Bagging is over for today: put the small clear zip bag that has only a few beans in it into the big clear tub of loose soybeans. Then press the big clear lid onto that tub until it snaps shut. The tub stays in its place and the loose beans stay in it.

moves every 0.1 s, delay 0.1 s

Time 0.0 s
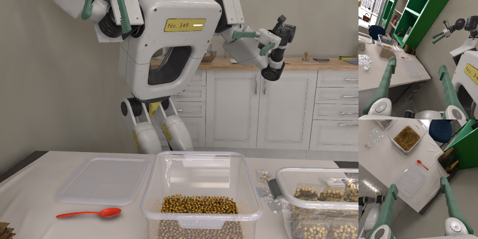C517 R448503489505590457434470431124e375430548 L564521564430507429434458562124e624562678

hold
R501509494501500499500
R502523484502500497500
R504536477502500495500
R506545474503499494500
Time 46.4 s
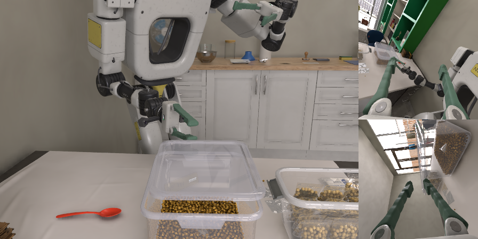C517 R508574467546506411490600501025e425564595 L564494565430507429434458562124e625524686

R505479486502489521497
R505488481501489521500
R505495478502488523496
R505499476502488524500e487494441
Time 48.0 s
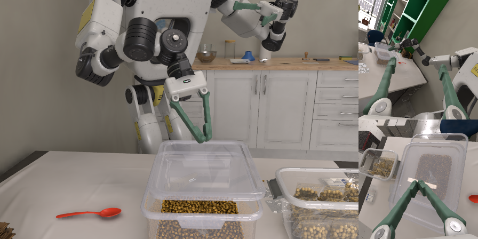C517 R515571428529582451407513466000e432535508 L564494564430507429434458562124e625524686

R504518486501495511500
R503513493501497506500
R501505498
R500500500
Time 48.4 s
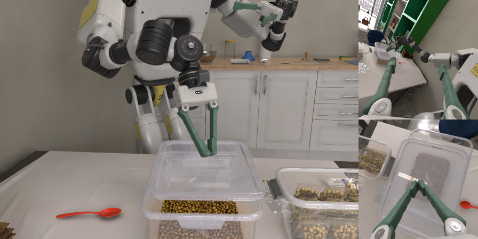C517 R516577423520587455409500460000e440527502 L564494564430507429434458562124e625524686

hold
hold
R500502500
R500505500
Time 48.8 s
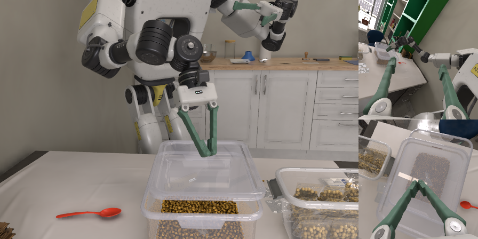C517 R516577423520587454408500460000e440527502 L564494564430507429434458562124e625524686

R500506500
R500506500
R500506500
R500506500
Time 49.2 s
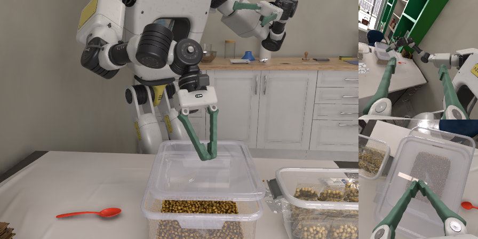C517 R516579423520587454408500460000e439528502 L564494564430507429434458562124e625524686

R500500500
hold
hold
hold
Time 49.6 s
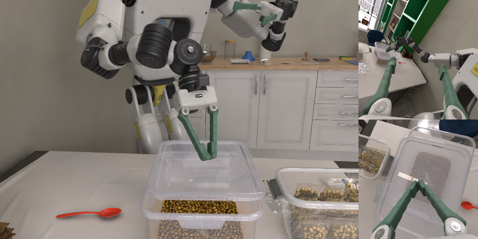C517 R516579423520587454408500460000e439527502 L564494564430507429434458562124e625524686

hold
hold
R500502499
R500503498
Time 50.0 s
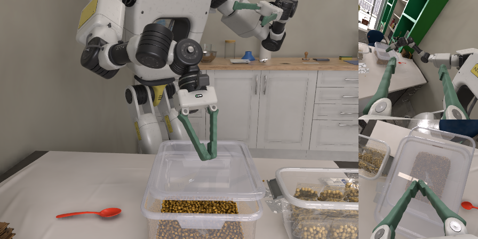C517 R516579423520587454408500460000e439527502 L564494564430507429434458562124e625524686

R499503490
R498503481
R497503478
R497503480499501500500
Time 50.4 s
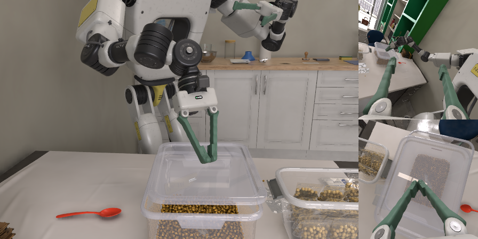C517 R516579418520587455408501460000e440525500 L564494565430507429434458562124e625524686

R497503484
R496502487
R495503490
R494503493
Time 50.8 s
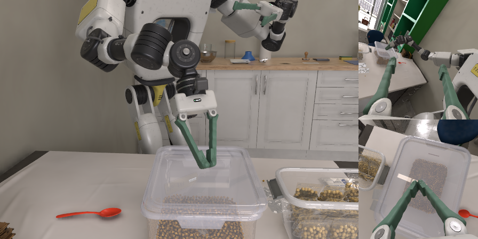C517 R514579412520586454408500460000e441521498 L564494564430507429434458562124e625524686

R494503494
R493503494
R495502495
R496502497
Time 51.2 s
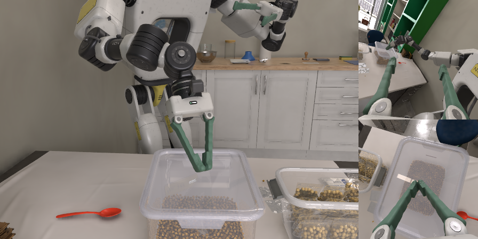C517 R511580409520587454408500461000e440520497 L564494564430507429434458562124e625524686

R498501498
hold
hold
hold
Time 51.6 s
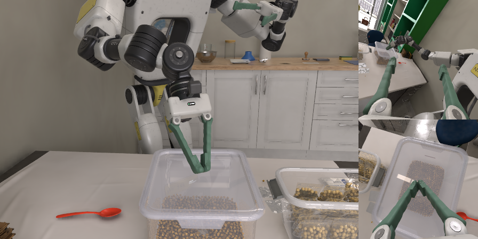C517 R511580409520586454408500460000e439520497 L564494564430507429434458562124e625524686

hold
hold
hold
hold
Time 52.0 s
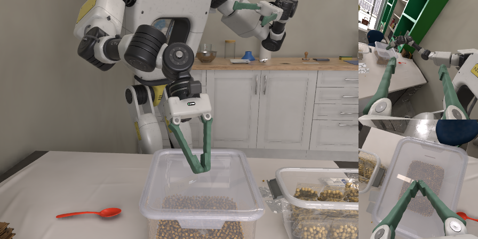C517 R511580409520586454408500460000e439520497 L564494564430507429434458562124e625524686

hold
hold
hold
hold
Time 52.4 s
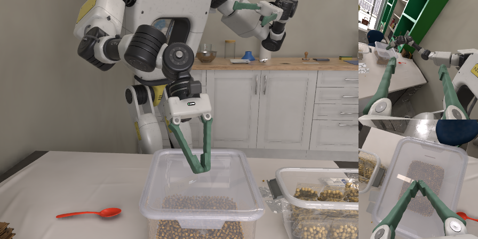C517 R511580409520586454408500460000e439520497 L564494564430507429434458562124e625524686

hold
hold
hold
hold
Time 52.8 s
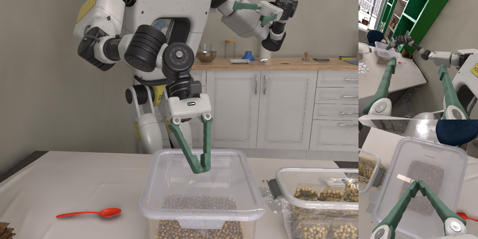C517 R511580409520586454408500460000e439520497 L564494564430507429434458562124e625524686

R500503500
R500505500
R500508500
R500511500
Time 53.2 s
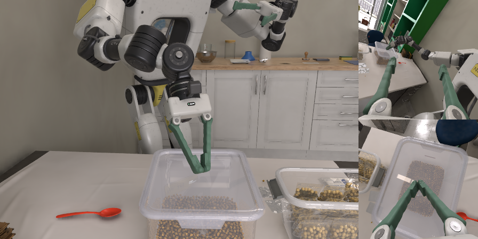C517 R511580409520586453408500460000e439520497 L564494565430507429434458562124e625524686

R500514500
R500517500
R500519500
R500520500
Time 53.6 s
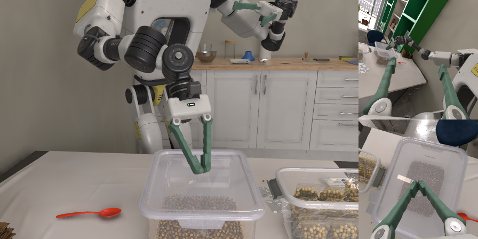C517 R511580409520586453408500460000e439520497 L564494565430507429434458562124e625524686

hold
hold
hold
hold
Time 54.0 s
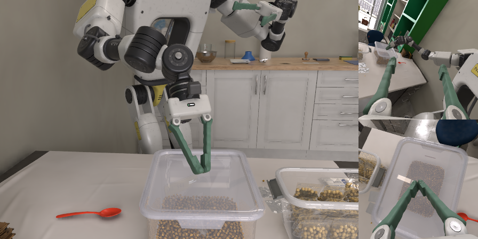C517 R511580409520586453408500461000e439520497 L564494565430507429434458562124e624524686

hold
hold
hold
R500510500
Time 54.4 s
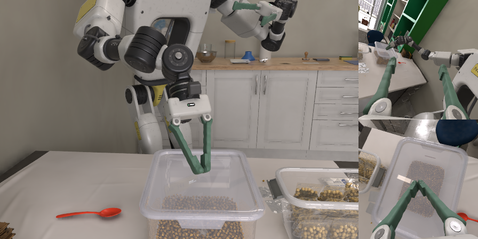C517 R511580409520586453408500461000e439520497 L564494565430507429434459562124e625524686

R500498499502500501510
R500483499501500501504
R500467499500500500534
R500462501
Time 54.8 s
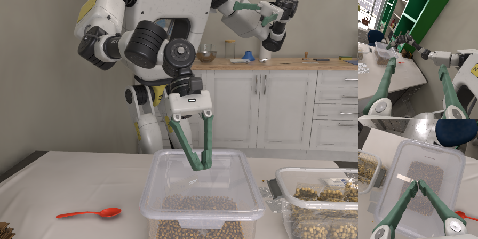C517 R511576408519587454408500461008e440519496 L564494564430507429434458562124e625524686

R500468501500500500540
R501475499500500500540
R501480498501500500540
R500485499
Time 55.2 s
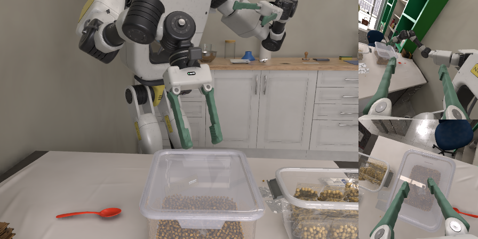C517 R511562408520586454408500460062e441514494 L564494564430507429434458562124e625524686

R500490501
R500494501
hold
hold
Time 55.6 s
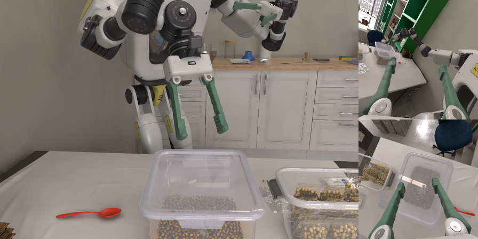C517 R511558408520587454408500460080e443512493 L564494564430507429434458562124e625524686

hold
hold
hold
hold
hold
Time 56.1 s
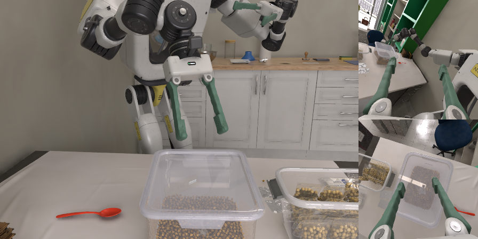C517 R511558408520587454408500461080e443512493 L564494564430507429434458562124e625524686

hold
R500502500
hold
hold
hold
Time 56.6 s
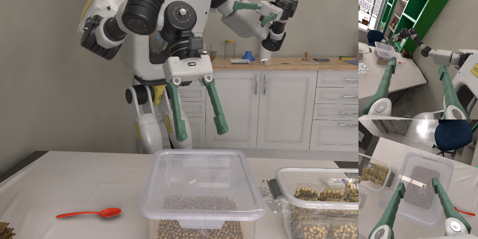C517 R511558408520587454408500461080e443512493 L564494564430507429434458562124e625524686

hold
hold
hold
hold
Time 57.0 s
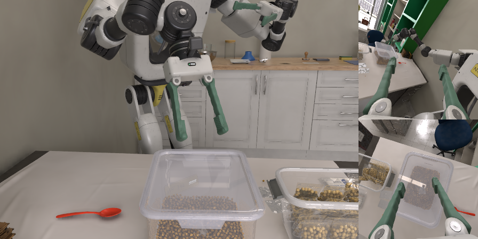C517 R511558408520587454408500461080e443512493 L564494564430507429434458562124e625524686

hold
hold
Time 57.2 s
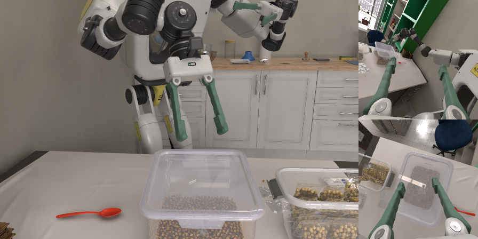C517 R511558408520587454408500461080e443512493 L564494564430507429434458562124e625524686

hold
R500500500
done
